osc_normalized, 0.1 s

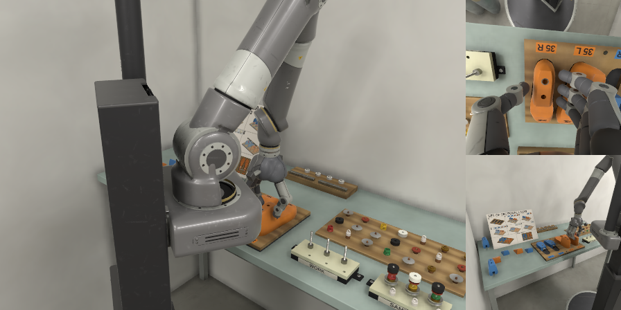R 304 227 92, -1 0 -100, -53 85 1, 55, tips 0 -39 175, 30 37 177, 0 39 178, -30 39 178. Base. Camera -142 -762 709, 30 87 -38, 95 -32 1

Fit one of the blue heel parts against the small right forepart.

[0.018, -0.035, 0.135, 0.003, 0.010, -0.014, 0.24, 0.000, 0.000, 0.000, 0.000, 0.000, 0.000, 0.000, 0.000, 0.000, 0.000, 0.000, 0.000, 0.000, 0.000, 0.000]
